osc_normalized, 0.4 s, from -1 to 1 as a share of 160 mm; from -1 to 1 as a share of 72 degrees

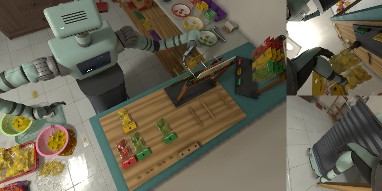R 63 -378 696, 1 0 -100, -50 87 -1, 81, tips 13 -10 103, 18 89 104, 3 90 105. L 356 549 992, 96 -10 -26, 10 100 -1, 76, tips 13 4 104, 18 -85 105, 3 -84 105. Base. Camera 663 -43 1749, -33 24 -91, 51 86 4

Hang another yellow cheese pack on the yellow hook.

[0.002, 0.001, -0.001, 0.000, 0.000, 0.000, -1.00, 0.000, 0.000, 0.000, 0.000, 0.000, 0.000, 0.000, 0.000, 0.000, 0.154, 0.071, -0.328, 0.001, -0.059, 0.035, -0.52, 0.000, 0.000, 0.000, 0.000, 0.000, 0.000, 0.000, 0.000, 0.000, 0.000, 0.000, 0.000]
